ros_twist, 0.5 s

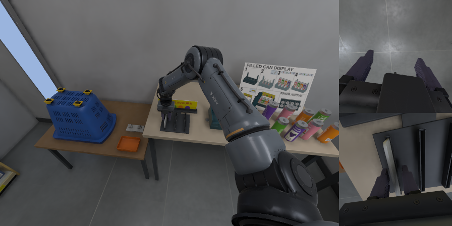R 423 -676 841, 0 0 -100, -98 -22 0, 30. L 584 153 746, 0 0 -100, 0 -100 0, 94. Base. Head -70 45. Camera 187 -77 1524, 24 -67 -71, -94 -34 0

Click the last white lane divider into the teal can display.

right_twist: {linear: {x: 0.000, y: 0.000, z: 0.000}, angular: {x: 0.00, y: 0.00, z: 0.00}}
right_gripper: {position: 0.000}
left_twist: {linear: {x: 0.000, y: 0.000, z: 0.000}, angular: {x: 0.00, y: 0.00, z: 0.00}}
left_gripper: {position: 0.094}
cmd_vel: {linear: {x: 0.000, y: 0.000}, angular: {z: 0.000}}
head: {pan: 0.00, tilt: 0.00}
